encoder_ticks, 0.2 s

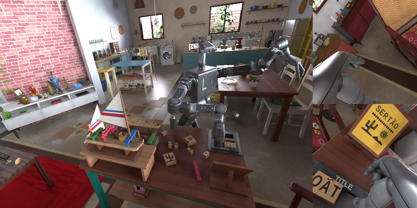R joints 75 61 -84 111 43 -94 102, 472 -362 1004, 1 -2 -100, 61 -79 2, 35, tips 15 12 124, 15 81 126, 6 44 72, -10 40 63, -22 40 57. L joints 97 27 -46 75 55 -108 31, 568 208 1342, 0 0 -100, -100 0 0, 96, tips 15 12 123, 21 -106 124, 4 -106 125, -13 -107 122, -28 -104 102. Torso joints 386. Base. Camera 891 -1081 1710, -76 47 -45, 56 82 -10
2899,2744,1093,3307,2538,980,3208,35,15,12,124,15,81,126,6,44,72,-10,40,63,-22,40,57,3154,2358,1525,2897,2676,821,2405,96,15,12,123,21,-106,124,4,-106,125,-13,-107,122,-28,-104,102,386,0,0,2048

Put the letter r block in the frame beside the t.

2877,2906,1109,3359,2545,1086,3111,34,15,13,124,15,80,126,6,43,74,-10,40,65,-21,40,58,3154,2358,1525,2896,2676,821,2404,96,15,12,123,21,-106,124,4,-106,125,-13,-107,122,-28,-104,102,386,0,0,2048
